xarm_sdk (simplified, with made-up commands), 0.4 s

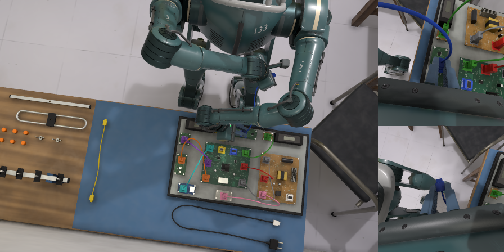R 192 136 186, -24 43 -87, 87 50 1, 17. L 372 85 63, 1 71 -70, 100 0 0, 11. Base. Camera 666 -87 1420, -21 -2 -98, -14 99 1
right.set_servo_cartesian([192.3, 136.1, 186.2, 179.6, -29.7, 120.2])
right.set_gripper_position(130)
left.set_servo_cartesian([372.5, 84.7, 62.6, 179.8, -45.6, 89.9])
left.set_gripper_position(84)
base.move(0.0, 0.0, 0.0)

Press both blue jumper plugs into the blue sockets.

right.set_servo_cartesian([192.3, 136.0, 186.2, 179.6, -29.7, 120.2])
right.set_gripper_position(0)
left.set_servo_cartesian([372.5, 84.9, 52.2, 179.8, -45.6, 89.8])
left.set_gripper_position(0)
base.move(-0.1, 0.0, 0.0)
